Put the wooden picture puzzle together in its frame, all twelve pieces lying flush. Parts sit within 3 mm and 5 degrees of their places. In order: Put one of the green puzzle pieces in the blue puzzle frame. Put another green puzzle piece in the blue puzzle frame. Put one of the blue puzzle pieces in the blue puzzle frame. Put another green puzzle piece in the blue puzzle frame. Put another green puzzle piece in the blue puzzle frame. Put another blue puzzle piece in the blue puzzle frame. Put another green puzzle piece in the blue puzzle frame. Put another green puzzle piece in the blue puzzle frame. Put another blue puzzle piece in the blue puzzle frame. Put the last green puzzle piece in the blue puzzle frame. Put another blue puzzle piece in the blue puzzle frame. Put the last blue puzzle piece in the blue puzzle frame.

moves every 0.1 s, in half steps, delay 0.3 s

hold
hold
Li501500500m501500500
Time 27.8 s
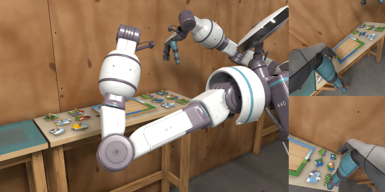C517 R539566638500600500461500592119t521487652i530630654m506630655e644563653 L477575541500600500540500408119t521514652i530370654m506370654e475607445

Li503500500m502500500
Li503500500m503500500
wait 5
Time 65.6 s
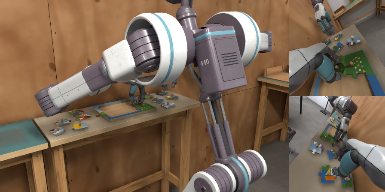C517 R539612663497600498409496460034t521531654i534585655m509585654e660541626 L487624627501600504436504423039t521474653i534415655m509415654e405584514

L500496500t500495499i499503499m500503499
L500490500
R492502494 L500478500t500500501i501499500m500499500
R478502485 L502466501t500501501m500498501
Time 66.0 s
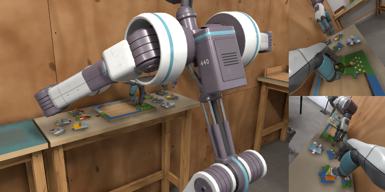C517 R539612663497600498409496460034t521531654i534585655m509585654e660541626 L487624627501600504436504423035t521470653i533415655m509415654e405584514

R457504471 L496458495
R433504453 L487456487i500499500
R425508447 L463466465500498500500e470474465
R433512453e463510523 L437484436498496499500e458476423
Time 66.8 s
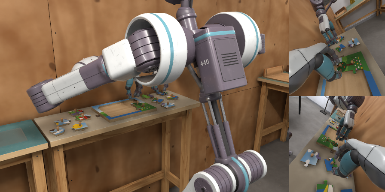C517 R523615653497600498408497460034t521531654i534585655m509585654e651544631 L480613620501600504437504422034t521469654i534415654m509415654e398577507

L411502406497496501500
L408502404497494501500e482448370
R498500499 L408500404498494499500e488440367
L408500404498494499500e498436371
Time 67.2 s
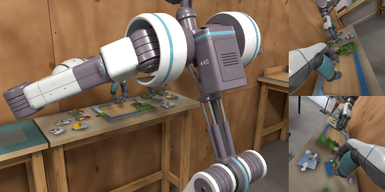C517 R520619650497600498408497460034t521531654i534585655m509585654e649546632 L461613600501600504441504420034t521469654i534415654m509415654e390572479

L409502405498494499500
L410502405498494499500
L414502409498494499500
L419504416
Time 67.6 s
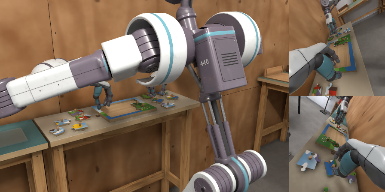C517 R520619650497600498409496460034t521531654i534585655m509585654e649546632 L442613579501600504444504417034t521469654i534415654m509415654e388560450

L437514436497496501500
L466534465
L489538488
L497522498
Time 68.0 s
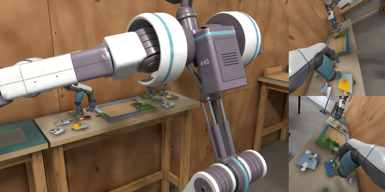C517 R520619650497600498409496460034t521531654i534585655m509585654e649546632 L425613562502600504447504415034t521469654i534415654m509415654e392545427

hold
hold
hold
hold
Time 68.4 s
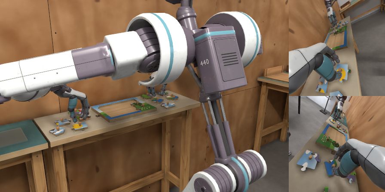C517 R520619650497600498409496460034t521531654i534585655m509585654e649546632 L419619555502600503448503414034t521469654i534415654m509415654e393543423

R500516500t500502500i500497500m500499500
R500532500t500506500i500494500m500495500
R500538500i500494500
R500532500t500505500i500494500m500495500
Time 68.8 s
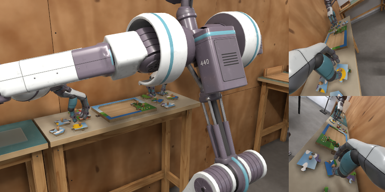C517 R520619650497600499409496460034t521531654i534585655m509585654e649546632 L419619555501600503448503414034t521469654i534415654m509415654e393543423

R500518500t500505500i500494500m500495500
R500506500t500505500i500494500m500495500
Rt500505499i500494499m500495500
Rt500506499i500494499m500495500
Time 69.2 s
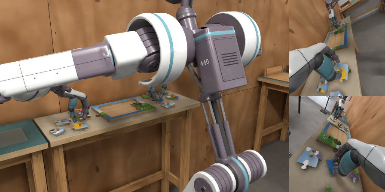C517 R520625650497600498409496460023t521536654i534579655m509581654e648548632 L419619555501600503448503414034t521469654i534415654m509415654e393543423

Rt500505500i500494500m500495500
Rm500495500
Rt500504500i499496500m500495500
Rt500506500m499500500
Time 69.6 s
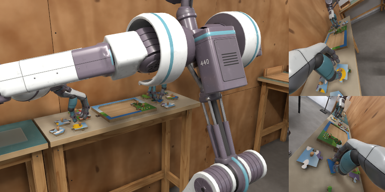C517 R520626650497600499409497460011t521541653i534571654m509574654e648549632 L419619555501600503448503414034t521469654i534415654m509415654e393543423

Rt500502500i500499500m500499500
R502498501t500505498i499497499m500497499
R502478501t500505497i499496498m500496498
R498452499t500507498i499495498m500495498
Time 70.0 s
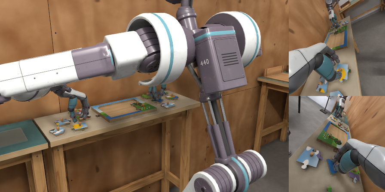C517 R520626650497600499409497460003t521545654i534567655m509570655e648549632 L419619555501600503448503414034t521469654i534415654m509415654e393543423

R488436485500504500500e506474502
R476440467500510500500i500497500
R457462442500520500500
R438484420498528499500
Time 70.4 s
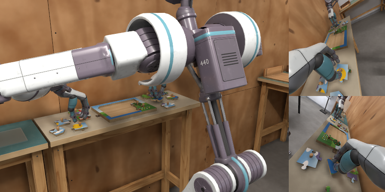C517 R520623650497600499409496460001t521545653i534565654m509569654e649547632 L419619555501600503448503414034t521469654i534415654m509415654e393543423

R428496406500532500500
R426498402500534500500e457506521
R427500400499534502500e443514524
R428500403501534503500e430526525
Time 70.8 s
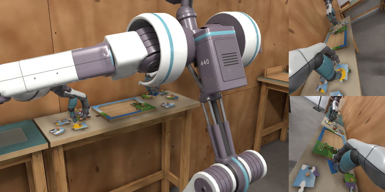C517 R512613639497600499404497473001t521546654i534564655m509569655e647544634 L419619555501600503448503414034t521469654i534415654m509415654e393543423

R430502407502532501500
R436500416502528501500
R455514441501520503500
R476524467501512503500
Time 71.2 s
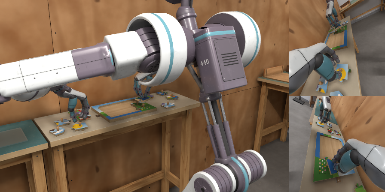C517 R496613619497600499400497497000t521546654i534564655m509569655e635548639 L419619555501600502448503414034t521469654i534415654m509415654e393543423

R492518487
hold
hold
hold
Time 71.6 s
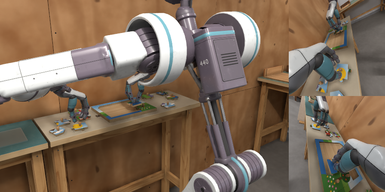C517 R486616606497600500401497513000t521546654i534564655m509569655e622556642 L418619555501600503448503414034t521469654i534415654m509415654e393543423

hold
R499512502498504503500
R501522503497506505500
R502524501497504505500
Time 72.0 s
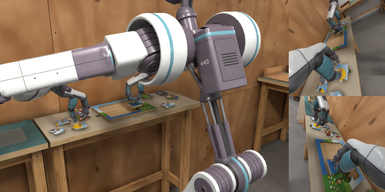C517 R486616605496600501401496513000t521546654i534564655m509569655e621557641 L419619555501600503448503414034t521469654i534415654m509415654e393543423

R500520500
R499514502t502506498
R499510502
R500506500
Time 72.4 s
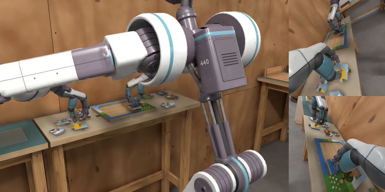C517 R485620606494600499402494516000t521546654i534564655m509569655e623560640 L419619555501600503448503414034t521469654i534415654m509415654e393543423

hold
R500502500
hold
hold
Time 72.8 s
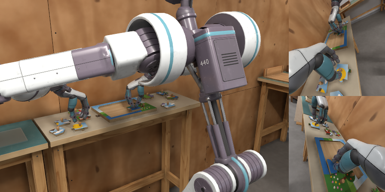C517 R485622606493600499402494516000t522546653i534564655m509569655e623561640 L419619555501600503448503414034t521469654i534415654m509415654e393543423

R498500499
R501502498
Re499494502
hold
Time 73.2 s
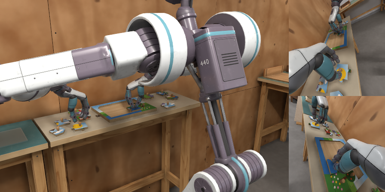C517 R485622606493600499402494516000t522546653i534564655m509569655e623561640 L419619555501600503448503414034t521469654i534415654m509415654e393543423

R501500503
R500506500
R500508500
hold
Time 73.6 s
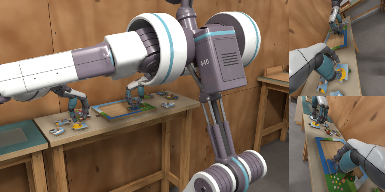C517 R485623606493600499402494516000t522546653i534565655m509569655e623561640 L419619555501600503448503414034t521469654i534415654m509415654e393543423

hold
hold
R500502500t500506499
R500504500
R500506500
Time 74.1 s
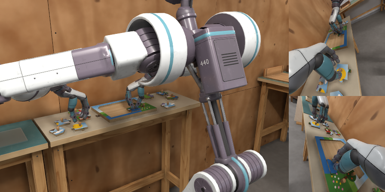C517 R485624606493600499402494516000t522546653i534565655m509569655e623561640 L419619555501600503448503414034t521469654i534415654m509415654e393543423

R500506500500498500500
R500504500
hold
hold
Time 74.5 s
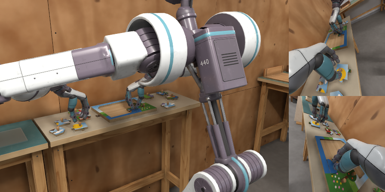C517 R485624606493600499402494516000t522546654i534565655m509569655e623562640 L419619555501600503448503414034t521469654i534415654m509415654e393543423

Rt500503499i499498499m500498499 L500514500t500495499i500503500m500503500
Rt500501500i500500501m500499500 L500526500501500498500t500493499i500504500m500505500
Rt500499500m500501500 L500532500t500494500i500504500m500505500
Ri500501500 L500530500i500504500m500505500
Rt500498500i500502500m500502500 L500520500t500497500i500504500m500505500
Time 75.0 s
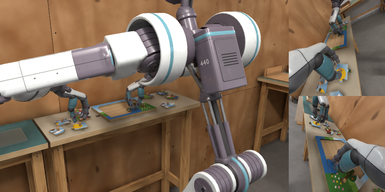C517 R485624606493600499401494515000t522546654i534565655m509569655e623561640 L419620555501600503448503414032t521468654i534416654m509416654e393544423

Rt500498500 Lt500496500i500504500m500505500
R500498500t500494500i500506500m500505500 Lt500495500i500504500m500505500
R500488500t500490500i500512499m500509499 Lt500496500i500504500m500505500
R500472500t500488500i499512499m500511500 Lt500495500i500505500m500505500
